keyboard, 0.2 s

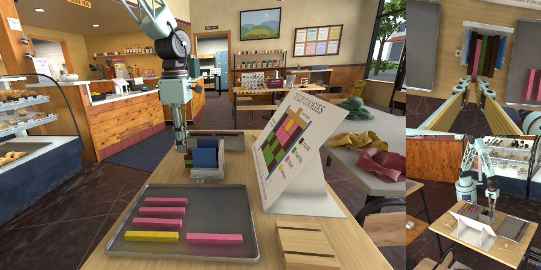R -91 276 673, 0 100 0, -15 0 -99, 12. Base. Camera 367, -2 33 94, 100 5 0

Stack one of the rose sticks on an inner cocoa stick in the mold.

> f4 w1 x2
